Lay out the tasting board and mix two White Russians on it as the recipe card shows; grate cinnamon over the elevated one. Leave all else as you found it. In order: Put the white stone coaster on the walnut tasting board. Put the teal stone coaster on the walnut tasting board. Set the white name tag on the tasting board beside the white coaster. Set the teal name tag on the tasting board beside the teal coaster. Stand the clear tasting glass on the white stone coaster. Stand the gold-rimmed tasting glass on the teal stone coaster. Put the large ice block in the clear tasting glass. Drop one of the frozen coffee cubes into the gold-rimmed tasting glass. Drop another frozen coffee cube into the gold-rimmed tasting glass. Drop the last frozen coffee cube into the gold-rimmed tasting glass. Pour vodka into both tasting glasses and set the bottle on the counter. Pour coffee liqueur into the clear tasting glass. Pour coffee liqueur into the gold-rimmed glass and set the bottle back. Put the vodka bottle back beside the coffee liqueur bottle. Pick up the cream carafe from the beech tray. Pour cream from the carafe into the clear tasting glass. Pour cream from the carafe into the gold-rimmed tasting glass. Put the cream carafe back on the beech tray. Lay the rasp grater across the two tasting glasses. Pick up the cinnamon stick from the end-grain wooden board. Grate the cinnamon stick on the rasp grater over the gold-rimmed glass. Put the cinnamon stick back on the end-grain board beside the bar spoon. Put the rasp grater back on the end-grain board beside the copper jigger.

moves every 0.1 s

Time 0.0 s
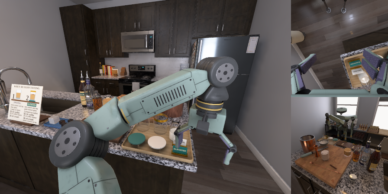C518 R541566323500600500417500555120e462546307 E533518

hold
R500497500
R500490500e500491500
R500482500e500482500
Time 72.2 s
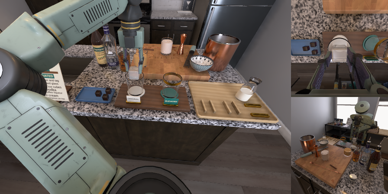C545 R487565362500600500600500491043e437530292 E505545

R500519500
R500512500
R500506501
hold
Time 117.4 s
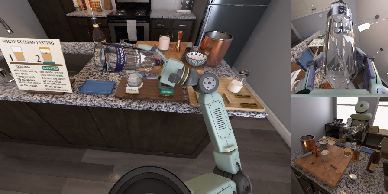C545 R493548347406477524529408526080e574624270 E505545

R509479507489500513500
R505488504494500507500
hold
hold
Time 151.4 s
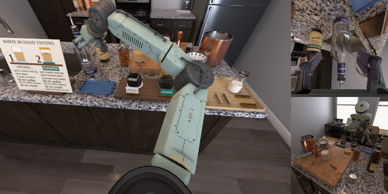C545 R427555398439560552435500424098e537555328 E505545

R495500497
R499500500
R499500500
hold
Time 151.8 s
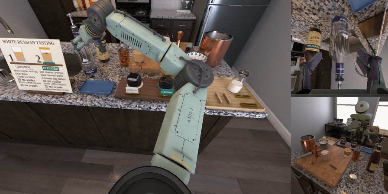C545 R426555398439560552435500424098e537555328 E505545

hold
hold
R498503503
R494507506
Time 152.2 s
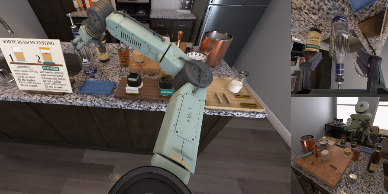C545 R425555398439560552435500424098e536555328 E505545

R488512509
R483515512
R481517515
R481518515
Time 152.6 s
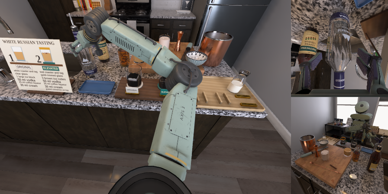C545 R419561403439560551435500424098e531558331 E505545

R483517514e483505507
R486514512e487504505
R490510508e491502503
R494506505500500500500e494502502
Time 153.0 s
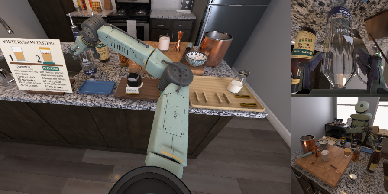C545 R413567408439560551435500424098e525560333 E505545

hold
hold
hold
R501500500500500500470
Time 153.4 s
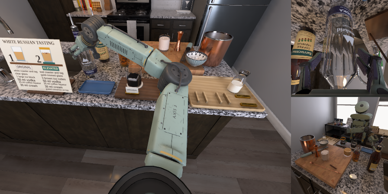C545 R413567408439560551435500424098e524560334 E505545

hold
R500500500
hold
hold
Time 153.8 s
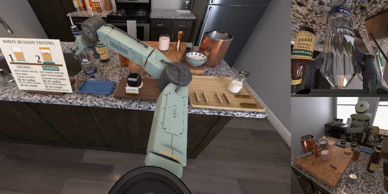C545 R413567408439560551435500424080e524560334 E505545

hold
hold
hold
R500499500
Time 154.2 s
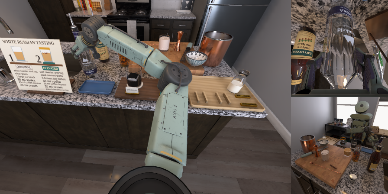C545 R413567409439560551435500424080e524560334 E505545

R500496500
R504491505
R511486512500501500500
R520484521501503500500
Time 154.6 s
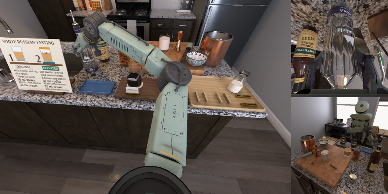C545 R415565411439561551435500424080e524559333 E505545

R528485528501504500500
R532490533501505501500e503497499
R533494535500506501500e503497498
R532497535500507500500
